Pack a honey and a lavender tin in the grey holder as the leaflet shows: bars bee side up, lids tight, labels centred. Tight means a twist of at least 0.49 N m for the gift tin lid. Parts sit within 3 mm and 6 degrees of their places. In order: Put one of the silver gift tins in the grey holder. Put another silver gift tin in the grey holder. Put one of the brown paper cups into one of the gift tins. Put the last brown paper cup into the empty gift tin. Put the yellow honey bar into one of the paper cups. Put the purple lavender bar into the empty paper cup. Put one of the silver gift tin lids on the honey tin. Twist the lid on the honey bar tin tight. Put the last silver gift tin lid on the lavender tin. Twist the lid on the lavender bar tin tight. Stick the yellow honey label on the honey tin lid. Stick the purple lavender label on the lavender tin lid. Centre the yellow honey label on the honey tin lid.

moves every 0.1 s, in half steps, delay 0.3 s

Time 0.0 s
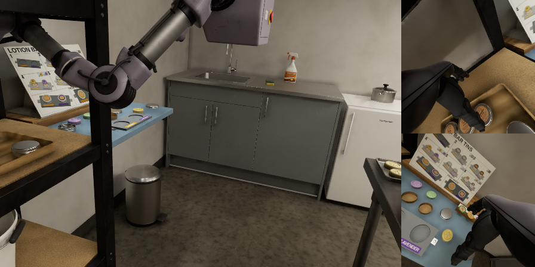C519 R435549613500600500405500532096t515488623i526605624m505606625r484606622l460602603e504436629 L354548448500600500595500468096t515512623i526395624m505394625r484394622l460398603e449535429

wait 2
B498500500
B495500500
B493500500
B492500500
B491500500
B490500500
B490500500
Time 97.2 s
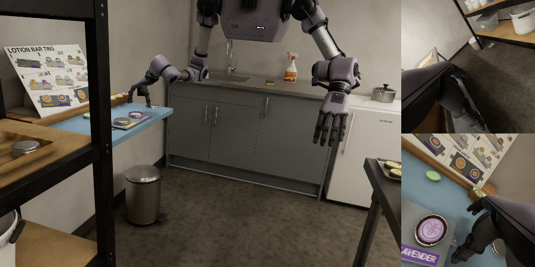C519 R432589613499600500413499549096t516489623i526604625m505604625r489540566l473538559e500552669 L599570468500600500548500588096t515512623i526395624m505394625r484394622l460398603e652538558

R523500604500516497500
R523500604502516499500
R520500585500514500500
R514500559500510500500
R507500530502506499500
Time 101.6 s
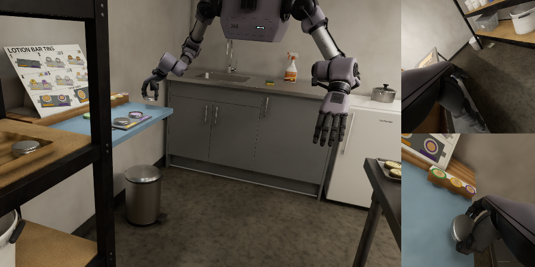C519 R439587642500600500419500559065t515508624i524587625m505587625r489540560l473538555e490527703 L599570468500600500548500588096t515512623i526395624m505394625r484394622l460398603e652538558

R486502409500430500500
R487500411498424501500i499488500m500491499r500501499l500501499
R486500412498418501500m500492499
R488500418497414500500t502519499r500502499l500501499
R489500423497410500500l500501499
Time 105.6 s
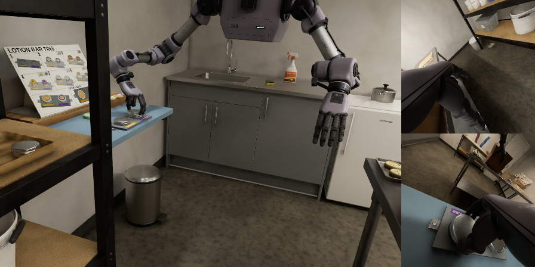C519 R430594591500600500583500444064t515507625i524587626m505586625r488543555l472540551e455533666 L599570468500600500548500588096t515512623i526395624m505394625r484394622l460398603e652538558

R498512504
R500514500
R500514500
hold
hold
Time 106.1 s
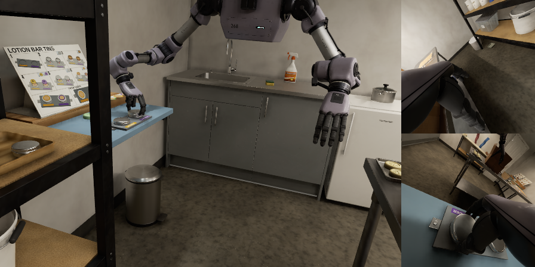C519 R429595591501600499583499444065t515507625i524587626m505587625r488543555l472540551e455533665 L599570468500600500548500588096t515512623i526395624m505394625r484394622l460398603e652538558

hold
R500500500501506502500
R500502500501540502500
R501504502500578500500
R501504504500598500500
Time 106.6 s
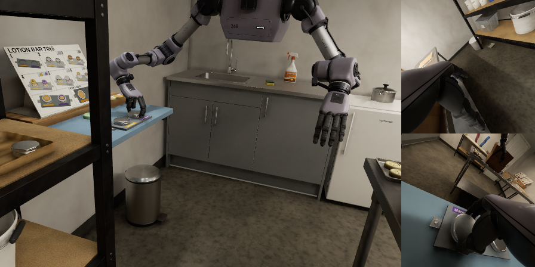C519 R429596591500600500582500443065t515507625i524587626m505587625r488543555l472540551e455534665 L599570468500600500548500588096t515512623i526395624m505394625r484394622l460398603e652538558

R501502502498602501500
R501502502497602500500t502521498i499486499m500490498
R503504500497602500500
R503504500498604501500
R503504500498602501500t502519498i499488499m500491499
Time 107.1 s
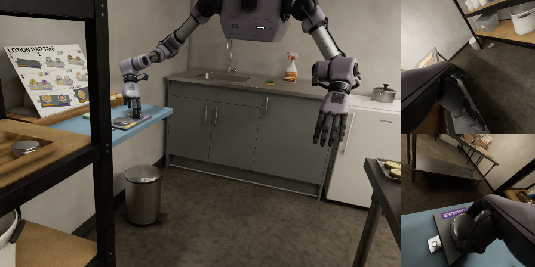C519 R429597591500600502523502403064t515508625i524588626m505587625r488543555l472540551e458528681 L599570468500600500548500588096t515512623i526395624m505394625r484394622l460398603e652538558

R503504500497604503500i499489500m500492500
R502506499500604503500t503518499
R502506499500602503500t502517499i499490500m500493499
R502504499500602503500t502516499
R502504499501604502500t502518499
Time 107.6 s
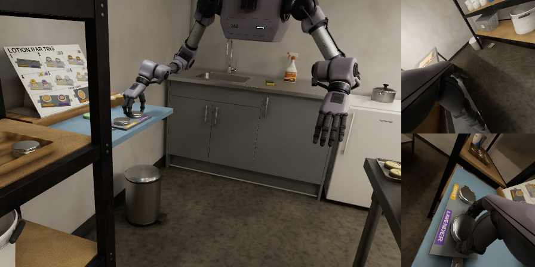C519 R430597591501600500428501430065t515507624i524587625m505587625r488543555l472540551e487545679 L599570468500600500548500588096t515512623i526395624m505394625r484394622l460398603e652538558

R500506497501604502500
R500504497501604502500
R500504497501602502500
R500504497503602500500
R500502497503586500500
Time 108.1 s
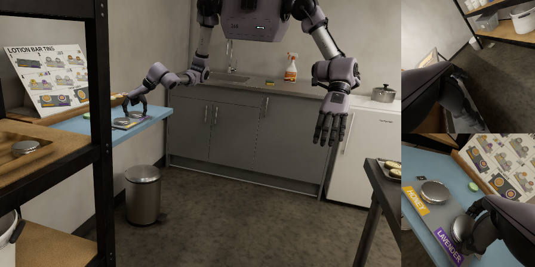C519 R430597591501600499401501516065t514507624i524587626m505587625r488543555l472540551e503556653 L599570468500600500548500588096t515512623i526395624m505394625r484394622l460398603e652538558

R500502497503546503500
Rt505518499
hold
R499502498502500499500
hold
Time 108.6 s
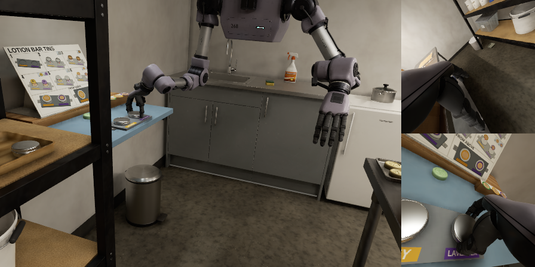C519 R430597591500600500426500567065t514507624i524587626m505587625r488543555l472540551e500556638 L599570468500600500548500588096t515512623i526395624m505394625r484394622l460398603e652538558

hold
R498502501500498500500t502510500i499494500m500496500
R497502503500496500500t500501500i500499500m500499500
R497502503500494500500t500499500i500501500m500501500
R498500501501490502500
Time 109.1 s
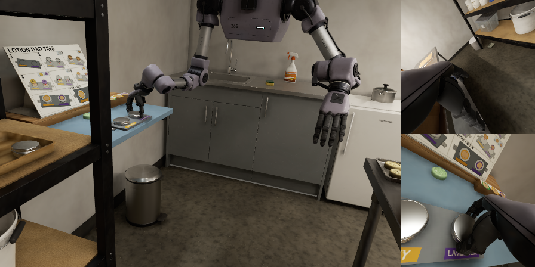C519 R430597591500600500426500567065t515507624i524587626m505587625r488543555l472540551e500556637 L599570468500600500548500588096t515512623i526395624m505394625r484394622l460398603e652538558

R500496500501482502500t500501500i500502500m500502500
R500490500500474500500t500500501m500502500
R498484501500468500500t500496500i500504500m500505500
R500480500500468500500t500492500i501506500m500506500r500498504l500499504
R501486502500478500500t501494500r500499505l501498505
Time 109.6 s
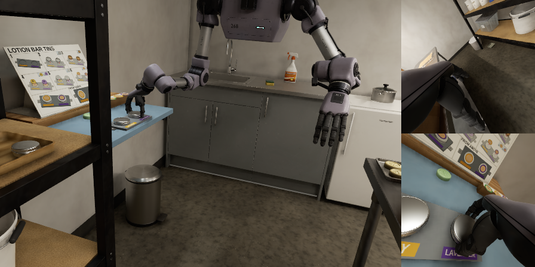C519 R430597591500600500419500558069t515504624i524589626m505588625r488543555l472540551e501556640 L599570468500600500548500588096t515512623i526395624m505394625r484394622l460398603e652538558

R500494500t500497500r500497507l501498506
R500500500t500501500r500498507l500499504
Rr500499505l500500503
R502500499500498500500i500499500m500498501r500500503l500500502
R502500499500486500500t500504500i500495500m500494501l500500502
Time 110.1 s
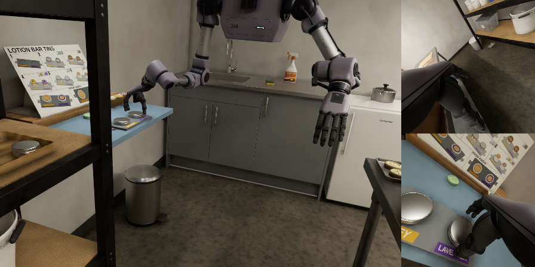C519 R429594591500600501409500542082t515498624i525595626m505594625r489540563l473538557e502556645 L599570468500600500548500588096t515512623i526395624m505394625r484394622l460398603e652538558

R502502499498466501500t500507500i499492500m500491500
R502502499500434500500t500510500i499490500m500489500
R500500500499406498500t500511500i499491500m500495500
R498498501499390498500t500505500i500496500m500495500
R500498503498390501500t500504500i500497500
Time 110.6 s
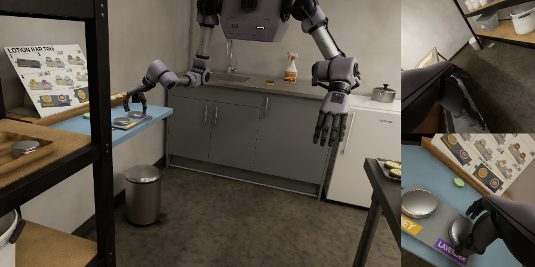C519 R430594591500600501402500518066t515505624i524587626m505586625r489540566l473538560e503556652 L599570468500600500548500588096t515512623i526395624m505394625r484394622l460398603e652538558

R500500500497390500500
R500500500499388498500t501508499i500495499m500495499r500500498l500500498
R500498500499388498500t501512499i499493500m500493499r500500497
R502500499497392497500l500500497
R501500502497392497500t500504500i500498500m500495499r500500497
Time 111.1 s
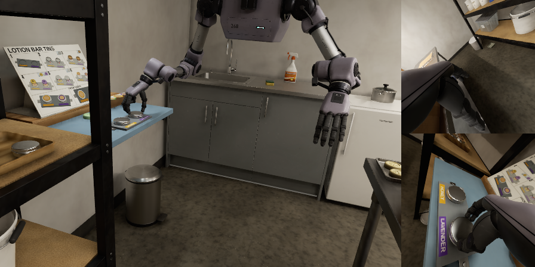C519 R430594591499600501433500425053t515513624i524581625m505581625r489540565l473538559e484543681 L599570468500600500548500588096t515512623i526395624m505394625r484394622l460398603e652538558

R500502506500394497500t499494501i500503500m500500501r500500503l500500502
R500502506502394499500t499491501i500505500m500502500
R501502502500414497500t499490501i500504500
R503502500499452496500t499492500m500505501
Rt500497500i500501500
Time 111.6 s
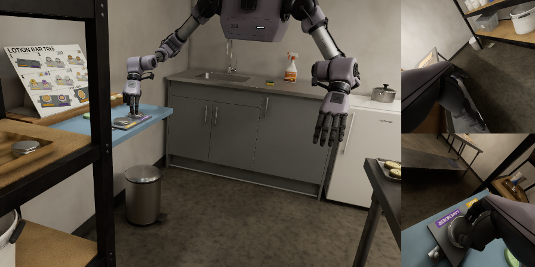C519 R430594591498600501515501401044t516520624i523579625m505577625r489540564l473538558e461526686 L598570468500600500548500588096t515512623i526395624m505394625r484394622l460398603e652538558

R500500503502500499500i500499500
Rt500501500m500503501
R500502500
Rt500501500
R500500500500500500500
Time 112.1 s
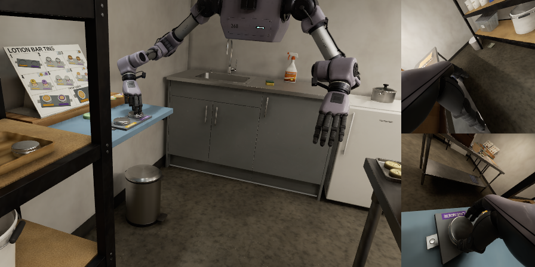C519 R430594591500600500544500410055t515512624i524581625m505581625r489540566l473538560e455525680 L599570468500600500548500588096t515512623i526395624m505394625r484394622l460398603e652538558

hold
Rm500501500
hold
hold
R502500499500484500500m500499500
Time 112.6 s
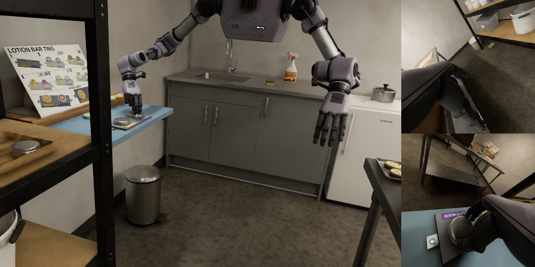C519 R430594591500600500544500410054t515512624i524581625m505582626r489540566l473538560e455525680 L599570468500600500548500588096t515512623i526395624m505394625r484394622l460398603e652538558

R502500499500464500500
R500500497502436499500
R499500498502416499500m500499500
R500498497500440500500
R502500499500474500500
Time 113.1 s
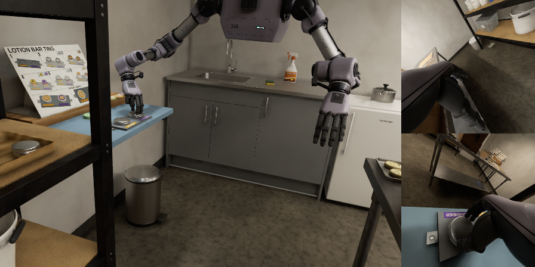C519 R430594591500600500565500424054t515512624i524581625m505582626r489540566l473538560e454529674 L599570468500600500548500588096t515512623i526395624m505394625r484394622l460398603e652538558

hold
hold
R503508503502502499500t500502500i500498500m500498500
R505518506502504499500t500505500i500495500m500495500
R506522508502506499500m500499500
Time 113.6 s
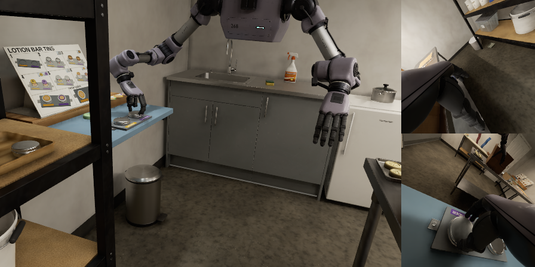C519 R430594591500600500583500445054t515512624i524581625m505581626r489540566l473538560e455533666 L599570468500600500548500588096t515512623i526395624m505394625r484394622l460398603e652538558

R508526509501508502500i500495500
R508528509500516500500t501500500i500498500
R506528508502530499500t502508500i500496500m500495500r500500499l500500499
R505528509502564499500r500500498l500500498
R505528509502596499500m500496499
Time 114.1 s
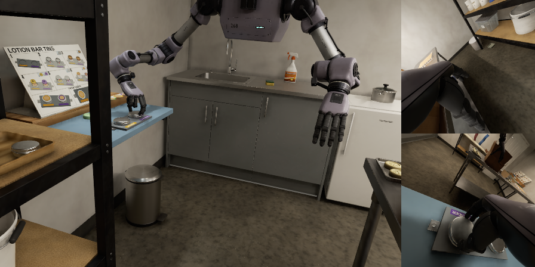C519 R431595591499600499579500439053t513512624i523579625m505581625r489540566l473538560e455532668 L598570468500600500548500588096t515512623i526395624m505394625r484394622l460398603e652538558

R506530513502610499500r500500498l500500498
R508530512500610500500
R509528511500608500500
R509528511499610498500
R509530511499610498500
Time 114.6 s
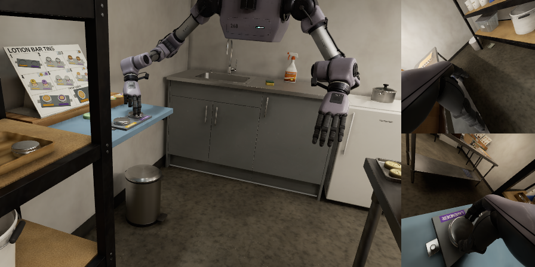C519 R430595590499600501513501401053t512512624i523579625m505580625r489540563l473538557e461527685 L598570468500600500548500588096t515512623i526395624m505394625r484394622l460398603e652538558

R511530509500612500500
R512530508502614499500t504510500i500496500m500495500r500500499l500500499
R512530508502614499500
R512530508502592499500t505511499i500494499m500493499r500500498
R511530509502564499500t505512499m500492499
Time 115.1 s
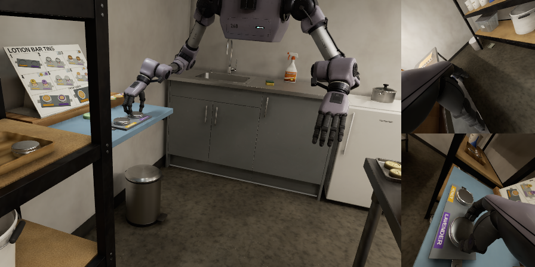C519 R430595591499600500431499427053t511513624i523579625m505581625r489540563l473538557e483542683 L598570468500600500548500588096t515512623i526395624m505394625r484394622l460398603e652538558

R509530508502546499500t506513499i499493499r500501499l500501499
R509528508502544499500t506515499i499493500m500491499r500501499
R511528507502542499500
R511528507502542499500t506517499i499492500m500490498r500500499l500500499
R512530508502544499500t506518498i499491499m500489498r500500499
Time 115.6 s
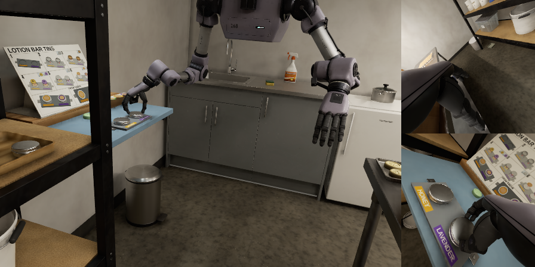C519 R430595591500600499401499485052t510513623i523579625m505582625r489541561l473538555e501553664 L598570468500600500548500588096t515512623i526395624m505394625r484394622l460398603e652538558

R511530507503542497500
R511530507503544497500t507520498i499490499m500488498r500500499l500500499
R511530507502544496500t509521497
R512530508502534496500t509522497i499490499m500488498r500501499l500501499
R514530507502524496500t510524497i499489499m500487498r500501499
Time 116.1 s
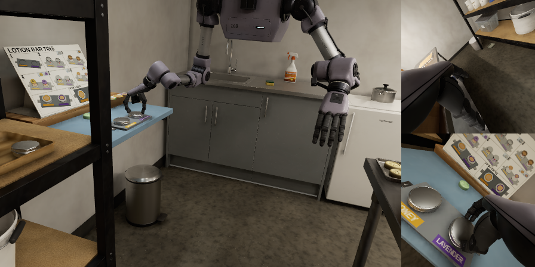C519 R429595591498600500403499525050t507514623i523578625m505581625r488541560l473539554e504556651 L598570468500600500548500588096t515512623i526395624m505394625r484394622l460398603e652538558

R514530507502518496500
R512530505500518497500t510526496i499488498m500486497r500500499l500500499
R512530505500518497500
R512530505500518494500t511528495i499487498m500485497r500500498
R512530505500518494500r500501498l500501499
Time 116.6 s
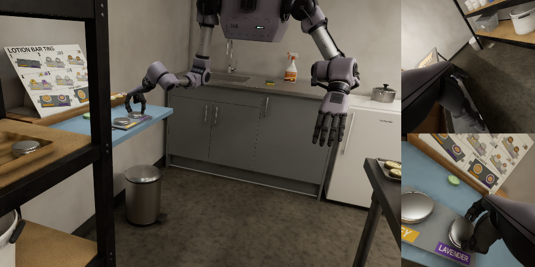C519 R429595592498600500410498543050t505514623i523578625m505581625r488542558l472539553e503557645 L598570468500600500548500588096t515512623i526395624m505394625r484394622l460398603e652538558

R514530507500518497500t511527495
R514530507500518497500m500486497l500501499
R512530505500516494500t511526496i499488499
R512530505500516494500t511525496m500487497
R514530507500518497500t511524497i499489499m500487498
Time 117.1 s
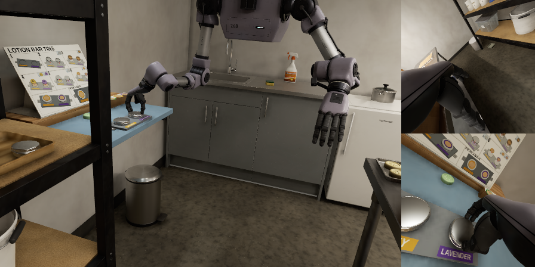C519 R429595592498600500416498554050t505514623i523578625m505581625r488543556l472540552e502557642 L598570468500600500548500588096t515512623i526395624m505394625r484394622l460398603e652538558

R514530507502526496500t511523497i499490499m500488498
R512530505500536494500
R514530504500530494500t511522497m500489498
Rt511521497i499491499
R515530505499508496500
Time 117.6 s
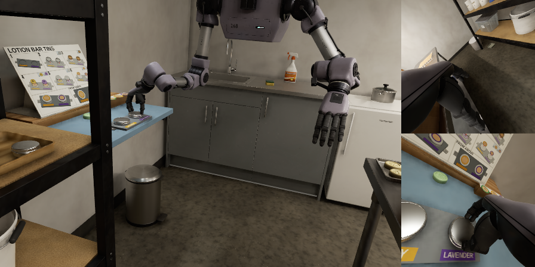C519 R429595592498600500425498566050t505514623i523578625m505580625r488543556l472540551e501556639 L598570468500600500548500588096t515512623i526395624m505394625r484394622l460398603e652538558

R514528507499506496500t511522497i499490499
R512528505t510523497m500488498
R508520501500494494500t509517499i500493500m500492499r500499501l500499501
R503508497500484494500t507504501i500502501m500501500r500499505l500499504
R500502497500486497500t505493501i501510500m500507500r501496507l501497506
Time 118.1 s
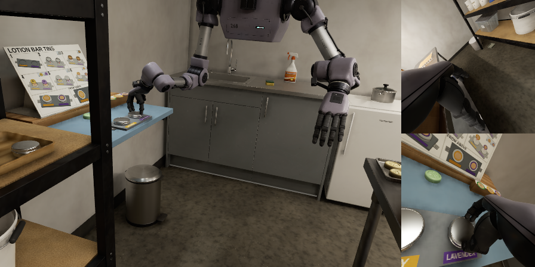C519 R429595592498600500431498572050t505514623i523578625m505580625r488543556l472540551e500556637 L598570468500600500548500588096t515512623i526395624m505394625r484394622l460398603e652538558

R497496497499494498500t505489501i501511500m500509500r500498507l501498506
R499478498t506487500i501512499r500499505l500499504
R498458501i500504500r500500503l500500503
R489446509500494500500t502498500m500501500r500500502
R477446517500486500500t500501500
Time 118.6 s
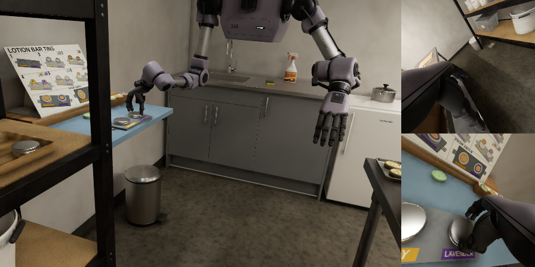C519 R430594591500600501425500566065t512508625i524588625m505588625r489540563l473538558e500556638 L599570468500600500548500588096t515512623i526395624m505394625r484394622l460398603e652538558

R470462526500476500500i500499500
R465480530500468500500
R462492532500464500500
R459498535500464500500
R457500536500464500500
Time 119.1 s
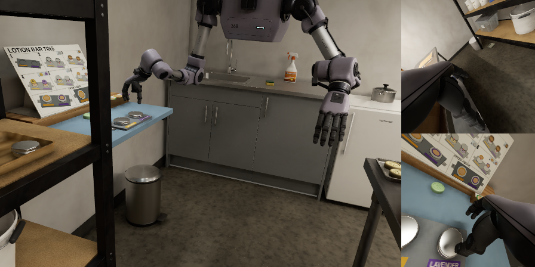C519 R425582595500600500417500555071t515504624i524590625m505590625r489540566l473538560e494556643 L599570468500600500548500588096t515512623i526395624m505394625r484394622l460398603e652538558

R456500538500462500500
R457500536500462500500
R459500535500464500500
R466500529497472500500
R474500522497478500500
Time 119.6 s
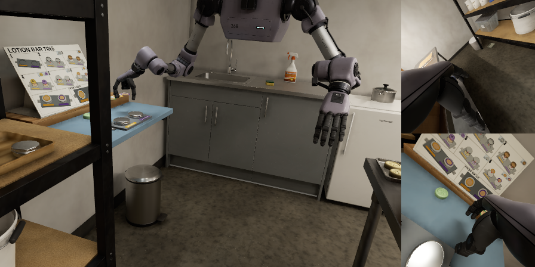C519 R414581605500600501403500524070t515504624i524589625m505590625r489540566l473538560e480548666 L599570468500600500548500588096t515512623i526395624m505394625r484394622l460398603e652538558

R486500512
R495500504500496500500
hold
hold
hold
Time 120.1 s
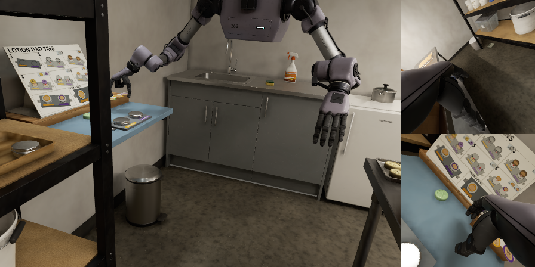C519 R407581610500600500400500504070t515504624i524589625m505590625r489540566l473538560e465531685 L599570468500600500548500588096t515512623i526395624m505394625r484394622l460398603e652538558

B494503502
B481509505
B467516509
B457520512
B453522513
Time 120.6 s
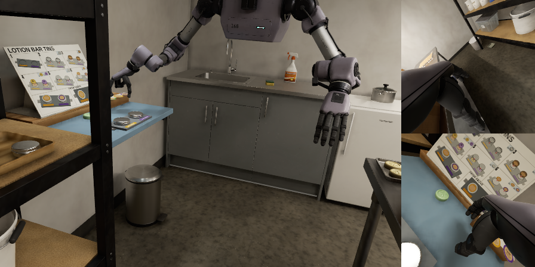C519 R408581610500600500400500504070t515504624i524589625m505590625r489540566l473538560e466531685 L600570469500600500548500588096t515512623i526395624m505394625r484394622l460398603e653538559

B456520512
B467515510
B482508506
hold
hold
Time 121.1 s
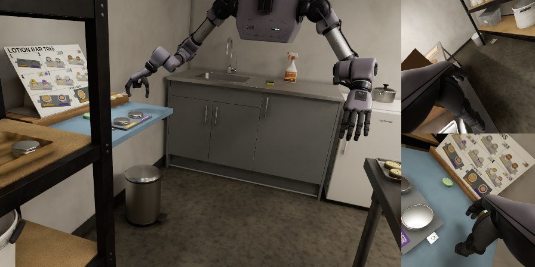C519 R431581620500600501400500499070t515504624i524589625m505590625r489540566l473538560e485531697 L629570487500600500544500590096t515512623i526395624m505394625r484394622l460398603e677538579

hold
hold
hold
hold
R491494508501502504500t500502500i500498500m500498500
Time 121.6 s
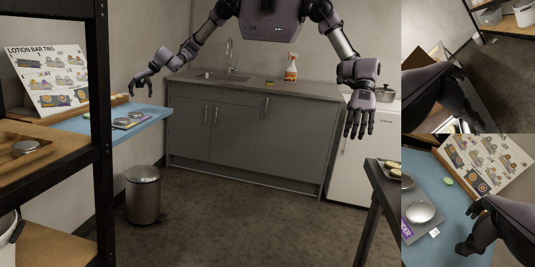C519 R431581620500600500400500499070t515504624i524589625m505590625r489540566l473538560e486531697 L630570488500600500543500590096t515512623i526395624m505394625r484394622l460398603e678538580

R481490518502506509500t500506500i499494500m500495500
R472490529501512517500t500509500i499491500m500491500
R467496536502516524500t500511500i499490500m500490500
R464500541505518530500t500511500i499489500m500489500
R458502543505518530500t500510500i499489500m500489500
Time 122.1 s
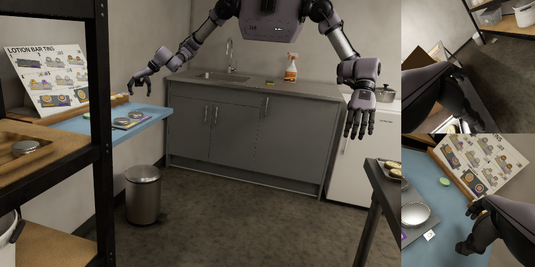C519 R427579623493600501400493503060t515509624i524584625m505585625r489540566l473538560e484528699 L630570488500600500543500590096t515512623i526395624m505394625r484394622l460398603e678538580

R455502546505520530500t500510500i499490500m500489500
R455502546505520530500t500508500i500495500m500495500
R458502543505518530500t500503500i500497500m500496500
R460502542506518529500t500499500m500499500
R466502534504514523500t500503499i500496499m500496499r500500499l500500499
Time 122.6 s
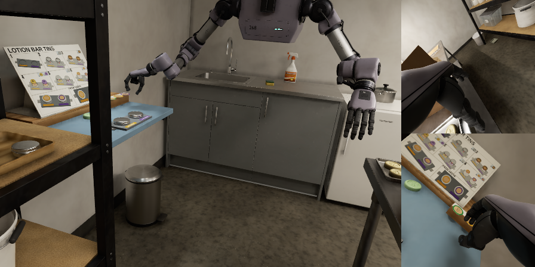C519 R415579635468594509408467519030t515524624i522569625m505569625r489540566l473538560e488530700 L630570488500600500543500590096t515512623i526395624m505394625r484394622l460398603e678538580

R477502522503510516500t500501500i500499500m500499500r500500501l500500499
R488500513502506509500t500503500i500499500m500499500r500501500
Rt500500501i500501500m500501500r500500501l500500501
R498500501i500501500m500501500l500500501
hold
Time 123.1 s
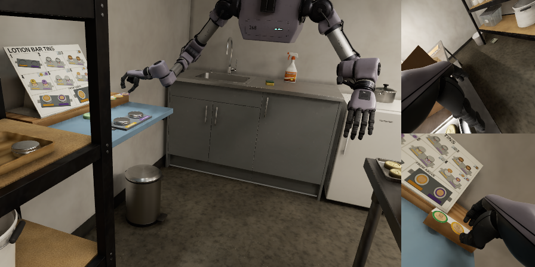C519 R407579643453587516418451528025t515526624i522567625m505567625r489540566l473538559e490533699 L630570488500600500543500590096t515512623i526395624m505394625r484394622l460398603e678538580

hold
hold
R493520498
R488540495
R486550496498500501500
R486544502
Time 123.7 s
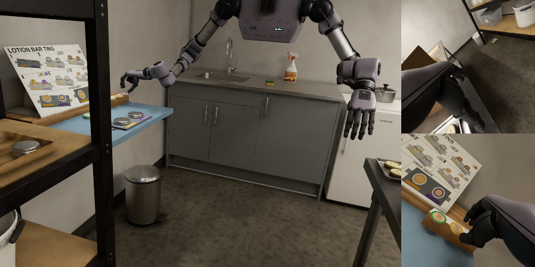C519 R407580643453587516418450528026t515526625i522567625m505567625r489540567l473538560e490533698 L630570488500600500543500590096t515512623i526395624m505394625r484394622l460398603e678538580

R482532507
R475516508
R469504510
R469500510
R477496507
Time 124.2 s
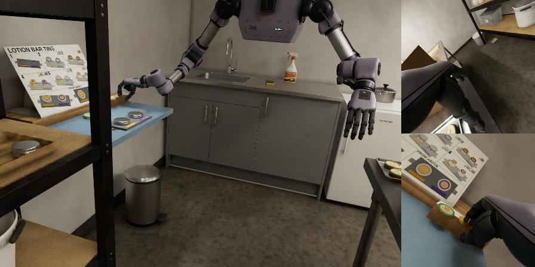C519 R403590643453587516418450528026t515526625i522567625m505567625r489540567l473538560e493539692 L630570488500600500543500590096t515512623i526395624m505394625r484394622l460398603e678538580

R487492503
R494488502
R498488501
hold
hold
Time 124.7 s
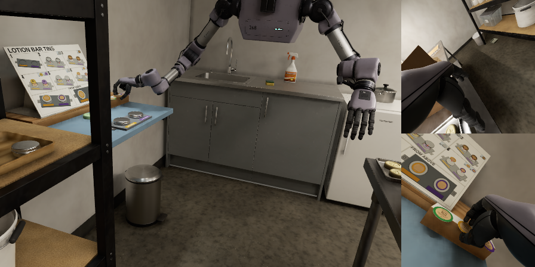C519 R397589645453587516418450528026t515526625i522567625m505567625r489540567l473538560e489537692 L630570488500600500543500590096t515512623i526395624m505394625r484394622l460398603e678538580

hold
R503500500t500505499i500497500m500497500
R504498499t500507499i500496500m500495500
R506498498i500496500
R506500498t500504500i500496500m500495500
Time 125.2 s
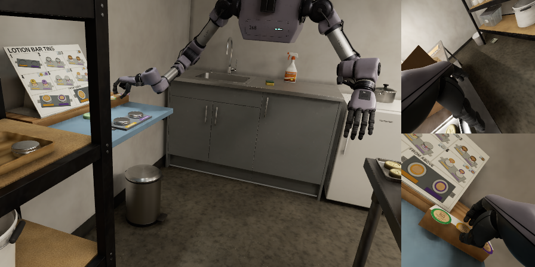C519 R397588645453587516418450528026t515526625i522567625m505567625r489540567l473538560e488536693 L630570488500600500543500590096t515512623i526395624m505394625r484394622l460398603e678538580

R506500498t500503500i500496500m500495500
R507498499t500503500i500495500m500495500
Rt500504500i500495500m500495500
R503500500t500504500i500495500m500495500
R502500499t500504500i500495500m500495500
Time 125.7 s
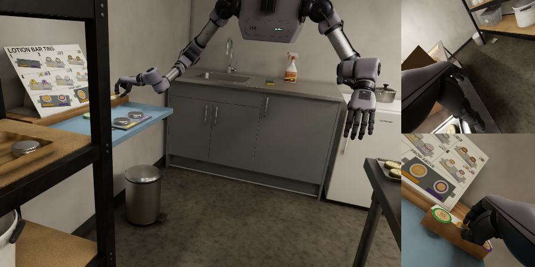C519 R398588645452587516418450528012t515534624i522561625m505560625r489540567l473538560e489536693 L630570488500600500543500590096t515512623i526395624m505394625r484394622l460398603e678538580

Rt500504500i500495500m500495500
Rt500504500i500495500m500496500
hold
R500500500t501510496i500495498m500495497r500500498l500500499
Rt503522490i499490495m500490493r500500497l500500497
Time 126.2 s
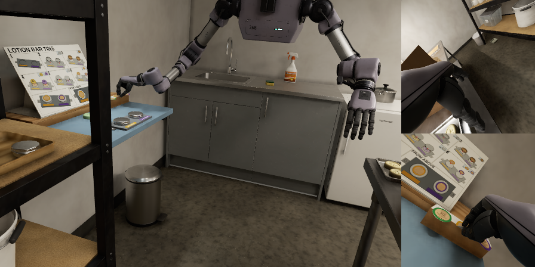C519 R399588645452587516418450528000t515539624i521554626m505553626r489540567l473538560e489536693 L630570488500600500543500590096t515512623i526395624m505394625r484394622l460398603e678538580

R500500500t504530484i499486493m500486491
Rt504529485r500500497
Rm500486492r500500497l500500498
Rt504527487l500500498
Ri499486493r500500497l500500498
